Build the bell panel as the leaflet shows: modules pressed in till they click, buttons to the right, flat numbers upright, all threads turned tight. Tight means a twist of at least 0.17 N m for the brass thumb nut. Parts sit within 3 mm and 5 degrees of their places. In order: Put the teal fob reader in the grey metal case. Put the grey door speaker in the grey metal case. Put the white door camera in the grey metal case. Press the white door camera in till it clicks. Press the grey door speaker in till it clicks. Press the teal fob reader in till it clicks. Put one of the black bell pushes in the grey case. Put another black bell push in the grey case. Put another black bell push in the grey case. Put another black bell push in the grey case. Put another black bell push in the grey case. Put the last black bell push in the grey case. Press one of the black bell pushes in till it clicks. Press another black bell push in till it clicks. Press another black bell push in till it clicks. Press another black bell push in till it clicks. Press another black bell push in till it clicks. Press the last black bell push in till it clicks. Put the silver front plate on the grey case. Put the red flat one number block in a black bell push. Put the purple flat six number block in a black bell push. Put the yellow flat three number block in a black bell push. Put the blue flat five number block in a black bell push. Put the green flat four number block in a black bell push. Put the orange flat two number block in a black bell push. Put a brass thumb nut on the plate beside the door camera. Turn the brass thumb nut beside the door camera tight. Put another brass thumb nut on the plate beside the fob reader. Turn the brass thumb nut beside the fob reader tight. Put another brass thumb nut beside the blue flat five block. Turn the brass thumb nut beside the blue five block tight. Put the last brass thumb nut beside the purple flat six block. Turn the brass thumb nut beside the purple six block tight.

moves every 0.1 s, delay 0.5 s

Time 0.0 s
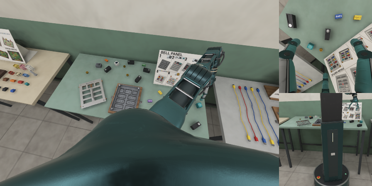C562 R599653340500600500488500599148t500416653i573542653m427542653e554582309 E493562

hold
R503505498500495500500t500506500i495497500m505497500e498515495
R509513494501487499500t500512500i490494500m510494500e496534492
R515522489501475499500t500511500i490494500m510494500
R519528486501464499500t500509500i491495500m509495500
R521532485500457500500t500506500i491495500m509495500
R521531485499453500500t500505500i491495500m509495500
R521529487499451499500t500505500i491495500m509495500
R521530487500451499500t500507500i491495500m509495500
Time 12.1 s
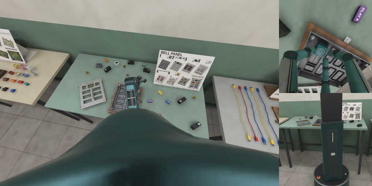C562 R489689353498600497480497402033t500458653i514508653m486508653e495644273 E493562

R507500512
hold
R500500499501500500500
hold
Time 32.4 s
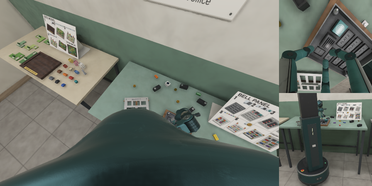C562 R565683292498600500463499407042t500455653i518511652m482511652e504648249 E493562

R463503547501470500500
R463503548501469500500
R464503548501469500500
R464503547502471500500
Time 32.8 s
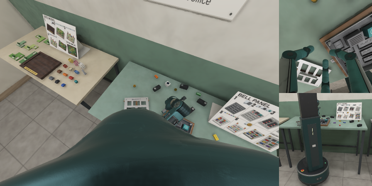C562 R550681311498600499502499400042t500455653i518511652m482511652e506648253 E493562

R463503547502472501500
R463502547501473501500
R464502547501476500500
R466502545501480500500
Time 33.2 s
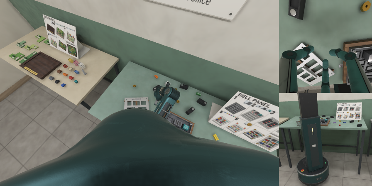C562 R535682331499600499544499410042t500455653i518511652m482511652e509646262 E493562

R472502536501486500500
R481501525501492500500
R490501512501496501500
R497500504
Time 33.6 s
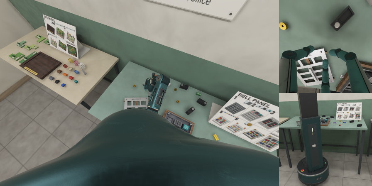C562 R520683350500600499576500435042t500455653i518511652m482511652e511642277 E493562

hold
R501500500500500500500
R500500500
B500500499
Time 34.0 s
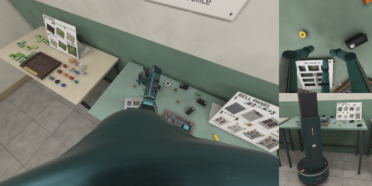C562 R509684363501600500586499449042t500455653i518511652m482511652e509636290 E493562

B502500491
B506500476
R501500500 B511500459
R502501501 B514499445
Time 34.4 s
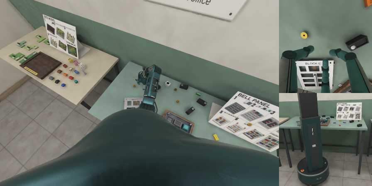C562 R509684364500600500587500450042t500455653i518511652m482511652e509635292 E493562

B517499434
R502501501 B519499428
R501500500500501500500 B519499428
B517499432
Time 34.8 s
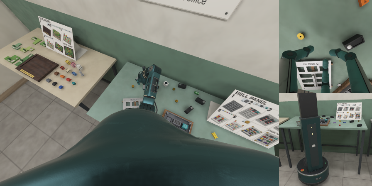C562 R509684364500600500587500450042t500455653i518511652m482511652e509635292 E493562

R500499499500500500500 B515499441
B512499454
R499500499 B508500470
B503500487
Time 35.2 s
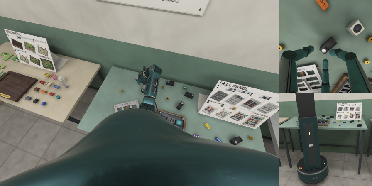C562 R510684364500600500586500450042t500455653i518511652m482511652e508635290 E493562

R498500499
R498499499
hold
hold
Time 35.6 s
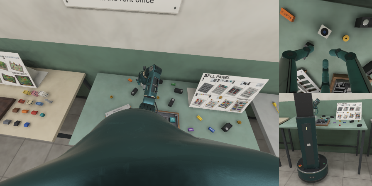C562 R509684364500600500586500449042t500455653i518511652m482511652e508635291 E493562

hold
R500501509
R501501517
R501503526502499500500
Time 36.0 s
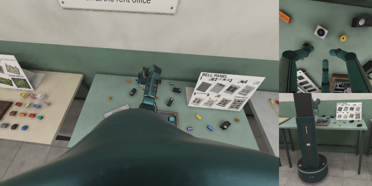C562 R509684364500600500586500449042t500455653i518511652m482511652e509635292 E493562

R501507529504499500500
R501511522502500500500
R501513511498500500500
R500508503
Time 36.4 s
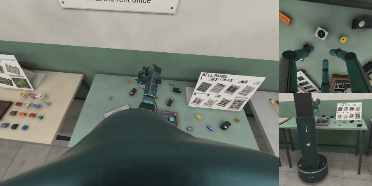C562 R509685366500600500586500449042t500455653i518511652m482511652e509634292 E493562

R500502501
hold
hold
R500500500
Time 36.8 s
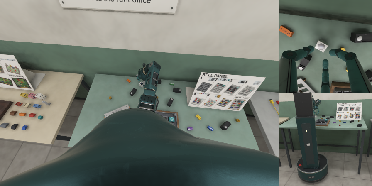C562 R509688376500600501587501450042t500455653i518511652m482511652e510628301 E493562

hold
hold
hold
Rt500493500i494496500m506496500
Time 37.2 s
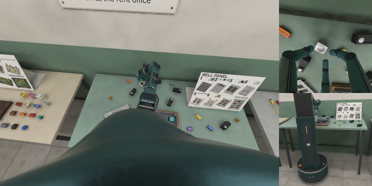C562 R509689376500600500587500450042t500455653i518511652m482511652e511626303 E493562

Rt500492500m506496501
hold
Rt500497500
Rt500498500
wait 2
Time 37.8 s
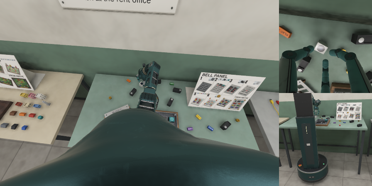C562 R509689376500600500587500450041t500454653i517510652m482510652e511626303 E493562

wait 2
R502506499
R504512499
R503515499500501500500
R501514500
R499512500
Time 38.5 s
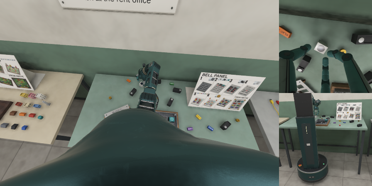C562 R509689376500600500587500450038t500446653i512507652m488507653e511626303 E493562

R498509501
hold
hold
hold
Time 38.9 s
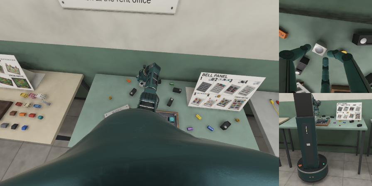C562 R510693376500600500586500450038t500446653i512507652m488507653e511626303 E493562

hold
hold
Rt500509500
hold
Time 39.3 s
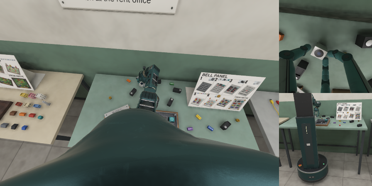C562 R510697376500600500586500449038t500446653i512507652m488507653e511625304 E493562

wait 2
Rt500503499
Rt500505499
Rt500506499i500500501m500500499
Ri499500501m501500499
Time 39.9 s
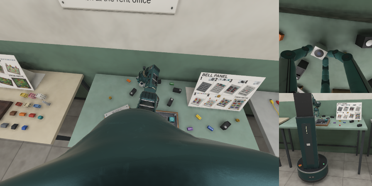C562 R510697376500600500586500449034t500453653i512507652m488507653e511625304 E493562

Rt500506499m501499498
Ri498499500
Rm502499499
Rt500505500i498499499
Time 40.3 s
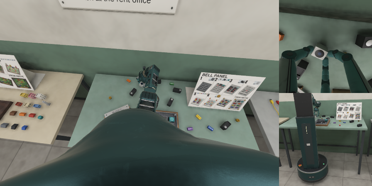C562 R510697376500600500586500449033t500455652i513507652m488507653e511625304 E493562

R500499500
R500491500501499500500
R500481499503499500500
R500467497503501500500
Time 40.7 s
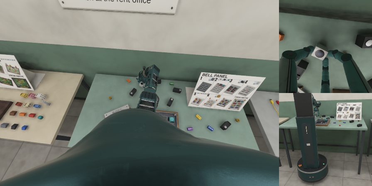C562 R510697376500600500586500449032t500456652i512507653m487507652e511625304 E493562

R501458493501505499500
R507462480497513500500
R512475464494522501500
R516488453495529501500
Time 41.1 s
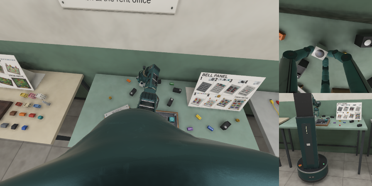C562 R510695376500600501587501450032t500456653i512507653m488507652e511625304 E493562

R517494449497531500500
R517499447499533499500
R516501447500534499500
R516503446500533499500
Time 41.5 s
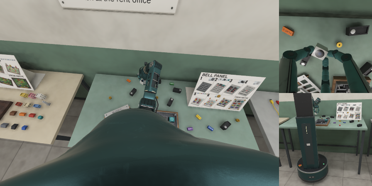C562 R512680370500600501580501440032t500456653i512507653m488507652e510631297 E493562

R517504446500532499500
R517504446500529500500
R516503448500526500500
R513503458500519499500
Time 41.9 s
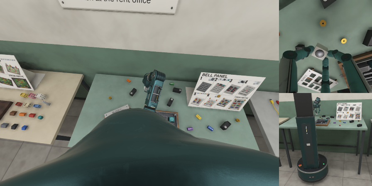C562 R518678350500600499546499411032t500456653i512507653m488507652e508642279 E493562

R509502471499511499500
R505502486499505499500
hold
hold
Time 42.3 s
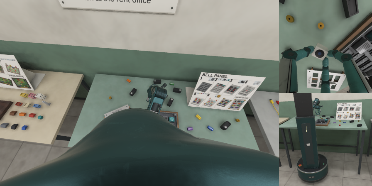C562 R525679327499600500504500400032t500456653i512507653m488507652e503648257 E493562

R500500500
B499500500
B490500500
B475500500
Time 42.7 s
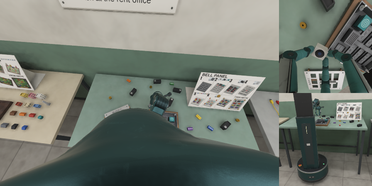C562 R529679317500600500489500401032t500456653i512507653m488507652e498648246 E493562

B460500500
B453500500
B455500500
B467500500
